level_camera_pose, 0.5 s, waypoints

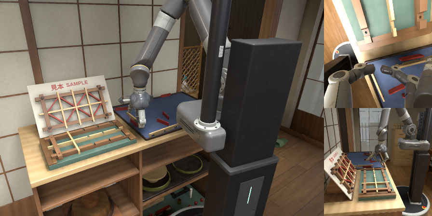R -98 554 1043, -2 100 4, -28 -5 96, 12, tips 0 -19 158, 30 125 157, 0 16 160, -30 125 157. Base. Camera 1432, 1 41 91, 100 -3 0
R475639511498600504472495596012t500500500i500500500m500500500r500500500 B500500500

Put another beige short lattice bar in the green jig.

R501643520498600503441496580012t500499500m500501500
